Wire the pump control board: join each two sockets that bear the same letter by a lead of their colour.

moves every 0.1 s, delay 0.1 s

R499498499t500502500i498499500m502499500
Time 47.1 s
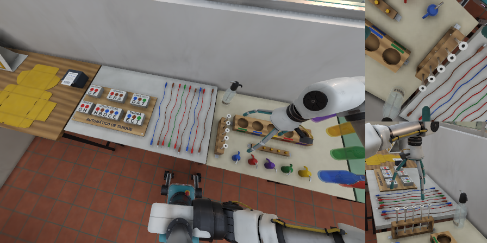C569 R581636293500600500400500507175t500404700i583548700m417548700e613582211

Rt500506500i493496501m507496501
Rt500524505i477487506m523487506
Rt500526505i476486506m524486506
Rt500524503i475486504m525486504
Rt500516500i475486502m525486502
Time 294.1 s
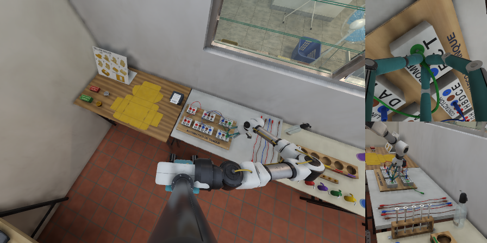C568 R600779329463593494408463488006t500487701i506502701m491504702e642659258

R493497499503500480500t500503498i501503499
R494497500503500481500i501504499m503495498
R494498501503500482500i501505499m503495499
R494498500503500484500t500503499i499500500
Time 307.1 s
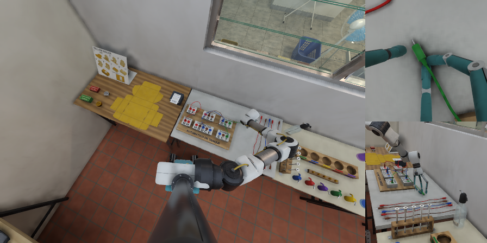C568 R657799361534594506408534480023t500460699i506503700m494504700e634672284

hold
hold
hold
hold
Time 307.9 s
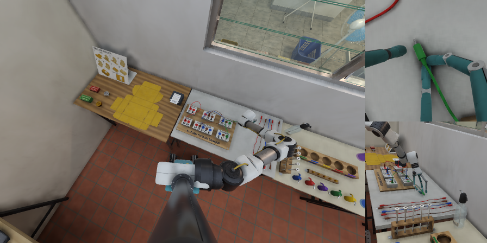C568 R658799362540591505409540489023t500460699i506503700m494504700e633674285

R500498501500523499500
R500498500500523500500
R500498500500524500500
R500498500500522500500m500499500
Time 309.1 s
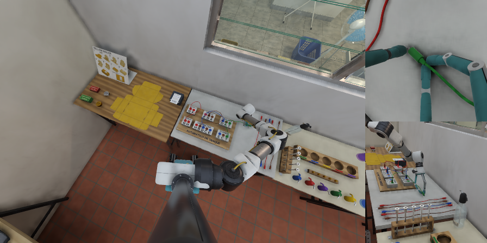C568 R658799361539591487413541528023t500460699i506503700m494503700e627677295

Rt500505501
Rt500502502
Rt500503501
Rt500505501
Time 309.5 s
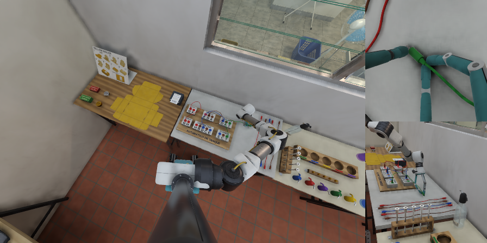C568 R658799361539591488413541528021t500463701i506503700m494503700e627677295

Rt500506500
Rt500506500
Rt500506500
Rt500506500
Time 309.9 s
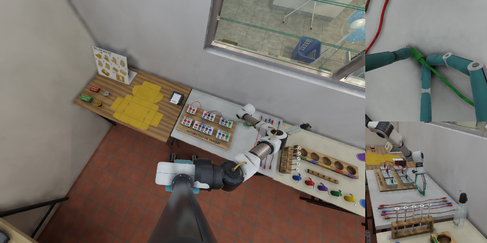C568 R658799361539591488413541528016t500470701i506503700m494503700e627677295

Rt500506500
Rt500507499
Rt500507499
Ri499499499m502500499
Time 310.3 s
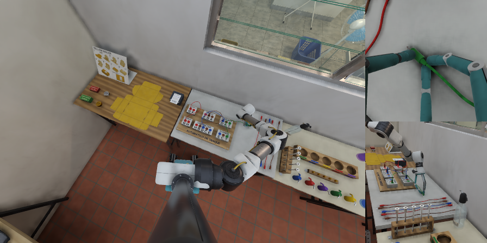C568 R658799361539591488413541528013t500476701i506504700m494504700e627677295

Ri499498498m503499498
Ri498496498m503498498
R498498499500500499500m503497498
R498498500499500497500i497495499m503496499
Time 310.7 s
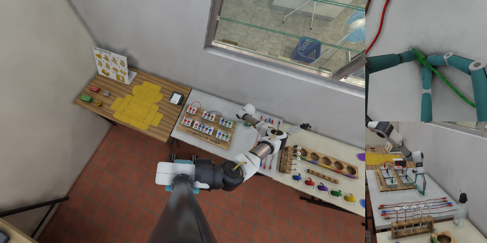C568 R658798361539591488413541528012t500477701i507504699m495504699e627677295

R498498500498500495500i497496500m503495500
R497499500498500493500
R498498499498500493500
R498498499498500493500
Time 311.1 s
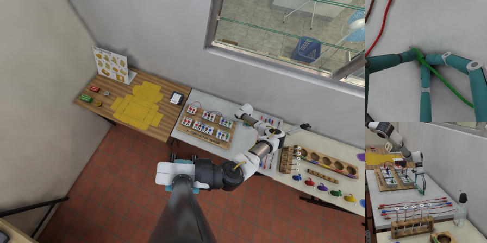C568 R658798361544589486416546527010t500477701i506501700m495502700e626678297

R498498499498500493500
R497498499498500493500i499504499m499503499
R497499499498500493500i499506499m499505499
R497498499498500493500i499506499m499505499
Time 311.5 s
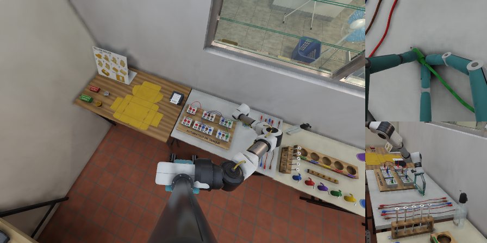C568 R658798361551585484419553526010t500479701i506504700m494503700e624679299

R497499499498500493500t500502500i499502500m501503500
R497498499497500493500i500498500m501499500
R497499500497500493500i500496500m501497500
R497498500498500493500m501496500
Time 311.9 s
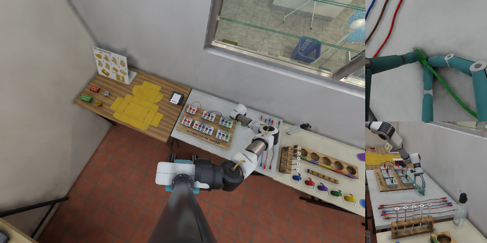C568 R658798361557580482424560525011t500482701i506506699m494506699e621681302

R497499499498500493500
R497499499498500493500t500501499i499498500
R498498499498500494500t500503499i499498500m501498500
R498498499499500496500t500504499i499497500
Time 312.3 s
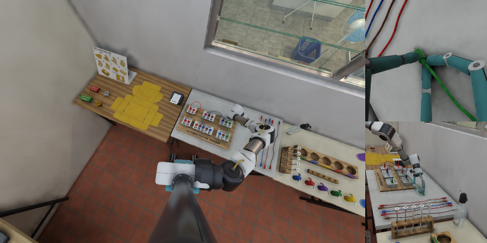C568 R658798361563575480429566523008t500482700i506503700m494504700e618684304

Rt500504499i498497500m502498499
Ri498498500m502498499
hold
Ri498499498m502498498
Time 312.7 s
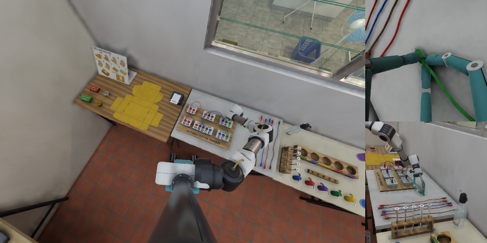C568 R658798361565573479430568523007t500483700i506503700m494503700e617685305

R499496499i499500498e498500504
R499489499i500501499e501495502
R499478499e506489500
R499462499
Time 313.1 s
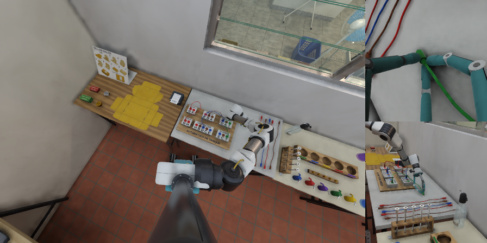C568 R658797361565573479430568523007t500484700i506504699m495503699e617684306

R499452498i499499500m500500501
R499459499i499498501
Ri498497501m501499501
Rm502498500
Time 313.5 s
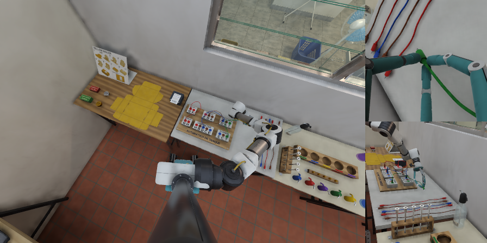C568 R658784361565573480430568523007t500484700i506504700m494504700e623676303

R499496499i498497499m503497500
Ri499498499m503497499
Ri501502499m500501499
Rt500503499i502504499m498503499
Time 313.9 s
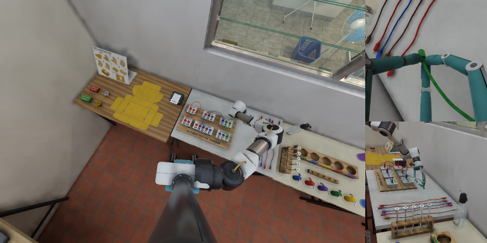C568 R658783361565573479430568523004t500485699i505502700m496502700e623675302

Rt500504499i501503499
Ri499500500m499500500
hold
Ri499498500m501498500
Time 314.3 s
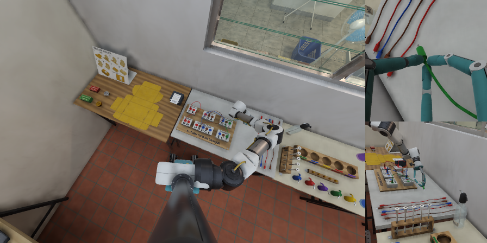C568 R658783361565573479430568523005t500489698i506505699m493505700e623675302

hold
hold
hold
Rt500502500
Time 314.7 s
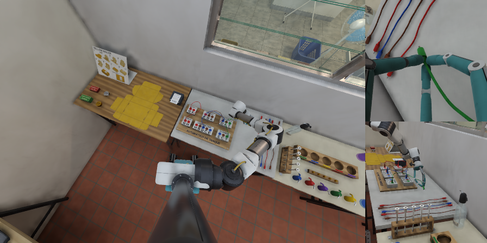C568 R658783361565573479430568523004t500489698i506504700m494504700e623675302

Rt500504499
R499490499501499502500t500504499
R499475498502497505500t500504499
R501457497504494512500m502498500
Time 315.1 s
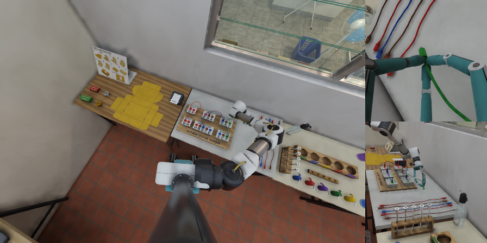C568 R658782361564574480430567523003t500490698i506504700m494504700e624675301

R502442496506491519500i498498500m503497499
R502433495507488525500i498497500m503496499
R499429496507487528500i497496499m503495498
R492429496506486530500i497495498
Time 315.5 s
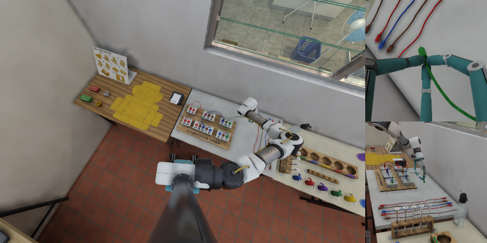C568 R658765361548587491415549518003t500491698i506504700m494504700e634664287

R482433496505486530500i498496498
R469442495504485531500
R456456494503485531500
R447473493502485531500e504491485
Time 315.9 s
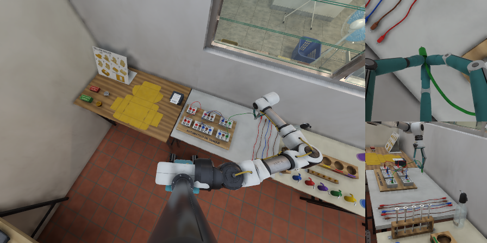C568 R650746361517599501402517505002t500490699i506503700m494503700e640656270

R441490494500486531500e502495495
R442508494499488528500e500498503
R446527495499491521500
R458543496499494513500
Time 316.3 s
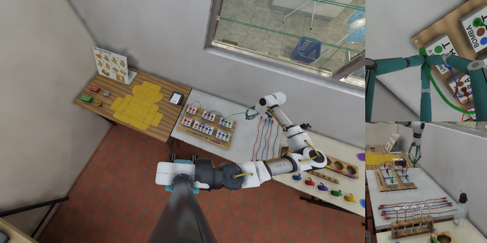C568 R629744359483599501402484490002t500490699i506503700m494503700e641653267

R472557496500497507500
R482563499500499503500
R484563502
R479551507
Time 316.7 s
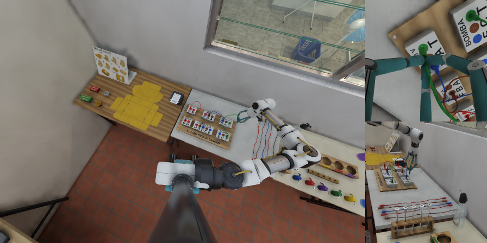C568 R619762358475597500404475486002t500490699i506503700m494503700e640657271

R473533511
R474517510
R482506506
hold
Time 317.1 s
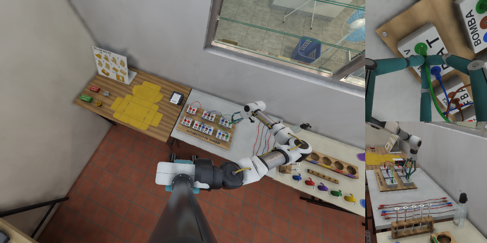C568 R612774361475597500404475486002t500490699i506503700m494503700e638661278

hold
hold
hold
hold
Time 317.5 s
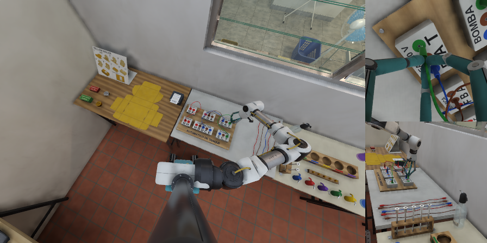C568 R611774362475597500404475486002t500490699i506503700m494503700e637662279

hold
R499498498503500500500
R499499497505500500500
R499499496507500499500
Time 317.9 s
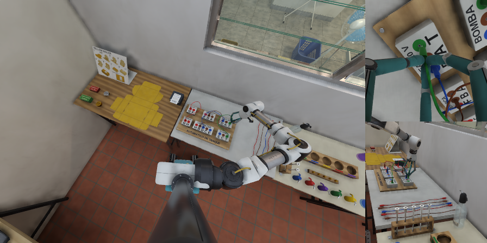C568 R611774362475597501404475486002t500490699i506503700m494503700e637662279

R498499496507500499500
R499500497507500499500
R499500497507500500500
hold
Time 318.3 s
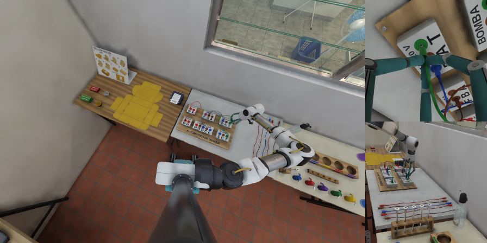C568 R611775362476597509404477484002t500490699i506503700m494503700e639661274

R499498497503500500500
R498498498
R498498499
hold
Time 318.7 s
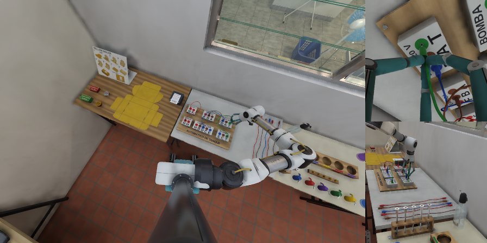C568 R611775362475596512404478483002t500490699i506503700m494503700e640661271

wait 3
R498499499
R498501499
R498502499
R498503500e499498505
R498502500e499498505
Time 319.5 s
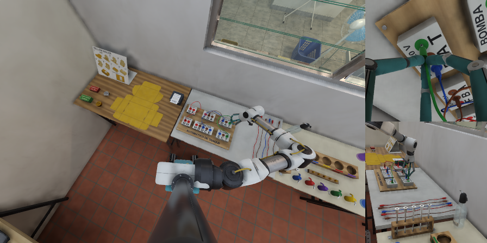C568 R611776362475596512404478483002t500490699i506503700m494503700e639661272

R497502500e499499504
R498502500
R499502499
hold
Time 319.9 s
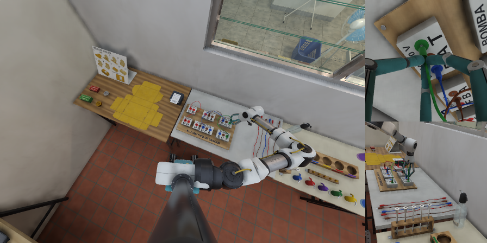C568 R611777362475596512404478483002t500490699i506503700m494503700e639660273

hold
hold
R497500500497500494500
R496500501494501489500
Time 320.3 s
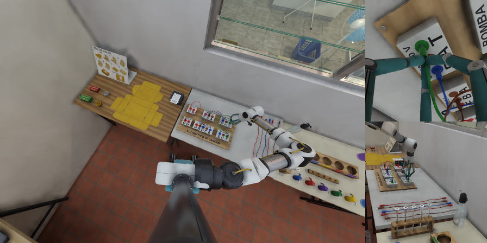C568 R611777362476596512404478483002t500490698i506503699m494503700e639661273

R494500502492501485500
R495501501492501484500
R496501500493501486500
R497501500494501488500
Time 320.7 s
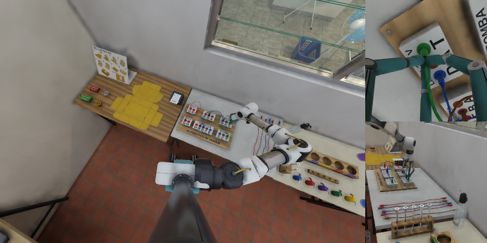C568 R611778362491599505401492485002t500490698i506502699m494503700e638661279

R498500500496501492500
hold
R499500499
hold
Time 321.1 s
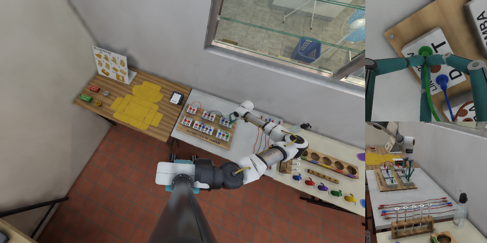C568 R611778362499600500401499486002t500490699i506502699m494503700e636662284

hold
hold
hold
Rt500503501i499502500m501501500
Ri499503501m501502500
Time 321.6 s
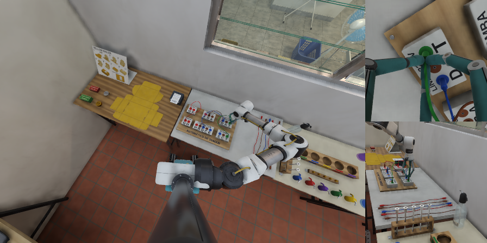C568 R611778362499600500401500486002t500490699i506502699m494503700e636662284

Ri498503501m502502500
Rt500504500i498501500m503500499
Rt500505499i497498499m503497499
Rt500507498i498495498m503494498
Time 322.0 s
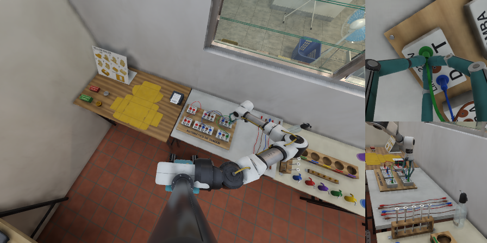C568 R611778362499600500401500486003t500493700i506506701m494506700e636662284

hold
hold
Rt500505498i499496499m501496500
Ri499494498m502495499
